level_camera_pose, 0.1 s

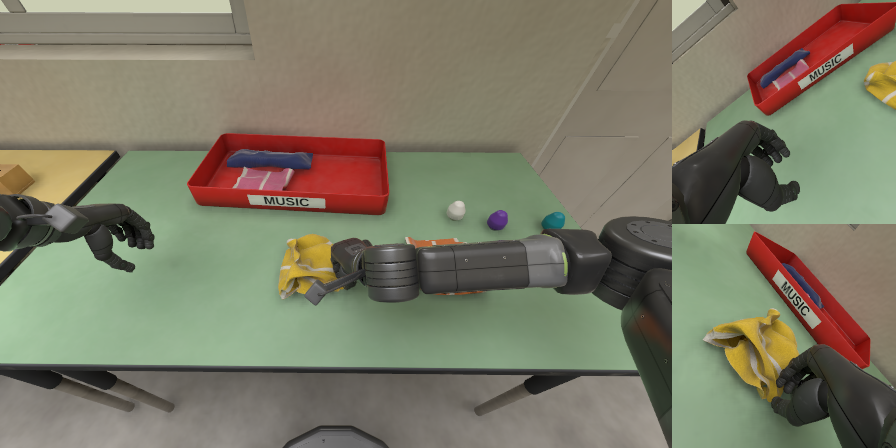R 17 499 306, -3 100 6, -37 -7 93, 12, tips 15 33 125, 21 61 126, 4 60 126, -12 59 122, -28 61 109. L -354 393 292, 9 100 -4, -9 -3 -100, 35, tips 15 -22 124, 21 -71 125, 4 -71 125, -13 -72 122, -28 -74 109. Base. Head 0 40. Camera 516, 0 73 68, 100 0 0
R504625327497600506463493593012t500500500i500500500m500500500r500500500l500500500 L411598323509600496491497400035t500500500i500500500m500500500r500500500l500500500 B500500500 E500500

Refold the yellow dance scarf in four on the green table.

R504625327497600507463492593005t500504500i500498499m500498499r500496500l500496500 L411598323509600496491497401035i501500500l500499500
